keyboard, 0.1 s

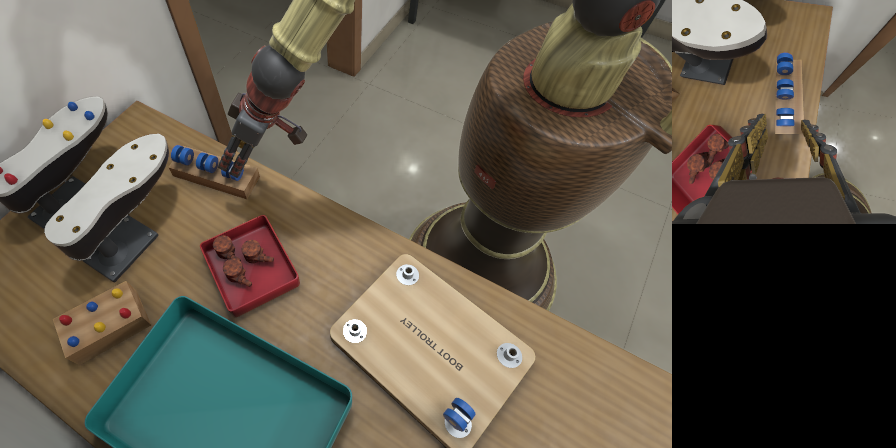R -223 748 614, -43 89 15, 32 0 95, 56. Base. Camera 881, -2 86 51, 100 3 0

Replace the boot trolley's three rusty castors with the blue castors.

> a1 f2 w2 e1
